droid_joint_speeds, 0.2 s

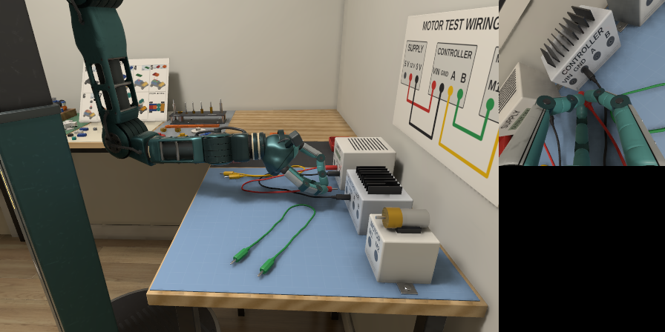R joints 67 -4 101 -102 23 -91, 334 -428 48, 46 -66 -59, -57 29 -77, 4, tips 0 -4 147, 11 7 151, -12 7 151. Torso joints 641. Base. Camera -211 -781 364, 63 68 -39, 72 -69 -3

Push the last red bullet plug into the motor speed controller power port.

[-0.02, 0.01, -0.01, -0.01, -0.01, 0.00, 1.00, 0.000, 0.005, 0.002, -0.010, -0.005, -0.005, 0.010, -0.005, 0.000, 0.000, 0.000, 0.000, 0.00]
